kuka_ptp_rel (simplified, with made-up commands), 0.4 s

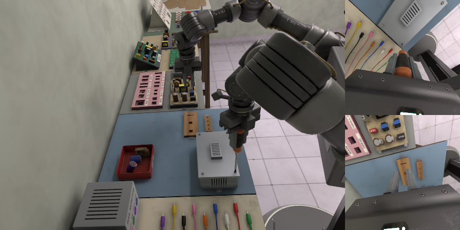R joints 121 15 -132 69 -69 39 36, 637 -249 171, 1 0 -100, -97 -25 -1, 20. L joints 138 20 -112 128 -58 33 -25, 386 132 217, 0 0 -100, -69 -72 0, 29. Torso joints 626. Camera 360 726 782, 28 -74 -61, -95 -29 -10

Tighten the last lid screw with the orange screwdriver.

R: PTP_REL {A1 -0.14, A2 -0.01, A3 -0.01, A4 -0.05, A5 0.08, A6 -0.06, A7 0.01}
L: PTP_REL {A1 0.33, A2 0.09, A3 -0.98, A4 -0.01, A5 0.91, A6 -0.18, A7 -48.76}
L: GRIP(0.2)
SET_torso({t1 1.0})
